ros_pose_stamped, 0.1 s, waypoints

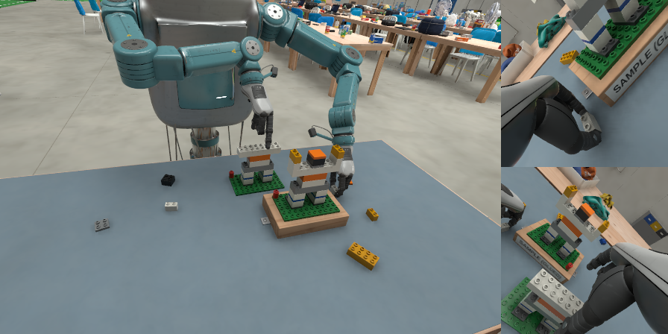R 416 111 176, 0 0 -100, 100 4 0, 72, tips 15 -12 123, 16 106 124, 6 44 74. L 515 339 17, 0 0 -100, -99 15 0, 14, tips 15 -28 124, 15 -68 125, 6 -45 63. Base. Camera 1036 -114 524, -78 25 -57, 27 96 6
right_pose: {position: {x: 0.4158, y: 0.1108, z: 0.1757}, orientation: {x: 0.694, y: 0.720, z: 0.001, w: 0.002}}
right_gripper: {position: 0.0721}
right_thumb: {thumb_x: 0.0151, thumb_y: -0.0124, thumb_z: 0.1229}
right_index: {index_x: 0.0158, index_y: 0.1058, index_z: 0.1236}
right_middle: {middle_x: 0.0063, middle_y: 0.0437, middle_z: 0.0745}
left_pose: {position: {x: 0.5150, y: 0.3389, z: 0.0168}, orientation: {x: -0.653, y: 0.758, z: 0.000, w: 0.002}}
left_gripper: {position: 0.0138}
left_thumb: {thumb_x: 0.0152, thumb_y: -0.0276, thumb_z: 0.1242}
left_index: {index_x: 0.0149, index_y: -0.0681, index_z: 0.1250}
left_middle: {middle_x: 0.0063, middle_y: -0.0447, middle_z: 0.0628}
base: {forward: 0.0000, left: 0.0000, turn_left: 0.000}

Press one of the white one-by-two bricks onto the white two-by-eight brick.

right_pose: {position: {x: 0.4178, y: 0.0998, z: 0.1757}, orientation: {x: 0.685, y: 0.729, z: 0.001, w: 0.002}}
right_gripper: {position: 0.0582}
right_thumb: {thumb_x: 0.0151, thumb_y: -0.0024, thumb_z: 0.1249}
right_index: {index_x: 0.0148, index_y: 0.0898, index_z: 0.1256}
right_middle: {middle_x: 0.0058, middle_y: 0.0437, middle_z: 0.0742}
left_pose: {position: {x: 0.5150, y: 0.3389, z: 0.0268}, orientation: {x: -0.653, y: 0.758, z: 0.000, w: 0.002}}
left_gripper: {position: 0.0004}
left_thumb: {thumb_x: 0.0175, thumb_y: -0.0479, thumb_z: 0.1177}
left_index: {index_x: 0.0185, index_y: -0.0481, index_z: 0.1183}
left_middle: {middle_x: 0.0064, middle_y: -0.0448, middle_z: 0.0628}
base: {forward: 0.0001, left: 0.0001, turn_left: 0.000}
